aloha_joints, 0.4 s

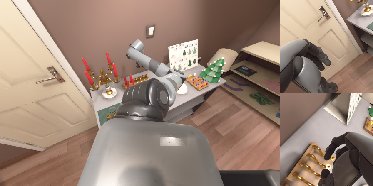R joints -42 52 48 91 42 -94 108, 124 -786 193, 28 5 -96, -78 -57 -26, 9, tips 18 28 107, 26 65 109, 6 44 75, -13 40 67. L joints 62 75 -38 125 99 -67 4, 509 102 411, 2 -1 -100, -48 88 -2, 39, tips 17 -19 124, 26 -75 125, 6 -75 125, -13 -40 67. Torso joints 718. Base. Head -84 50. Camera 58 -77 689, 7 -64 -77, -99 -10 0
[1.085, 1.304, -0.672, 2.183, 1.722, -1.178, 0.068, 0.41, 0.017, -0.019, 0.124, 0.026, -0.075, 0.125, 0.006, -0.075, 0.125, -0.013, -0.040, 0.067, -0.726, 0.910, 0.840, 1.593, 0.741, -1.647, 1.882, 0.10, 0.018, 0.028, 0.107, 0.026, 0.065, 0.109, 0.006, 0.044, 0.075, -0.013, 0.040, 0.067, 0.718, 0.000, 0.000, 0.000, -1.466, 0.873]

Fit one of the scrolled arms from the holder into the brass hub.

[1.084, 1.304, -0.673, 2.183, 1.720, -1.177, 0.067, 0.41, 0.017, -0.019, 0.124, 0.026, -0.075, 0.125, 0.006, -0.075, 0.125, -0.013, -0.041, 0.067, -0.645, 0.880, 0.785, 1.313, 0.698, -1.529, 2.010, 0.10, 0.018, 0.028, 0.107, 0.026, 0.065, 0.109, 0.006, 0.044, 0.076, -0.013, 0.040, 0.068, 0.719, 0.000, 0.000, 0.000, -1.466, 0.873]
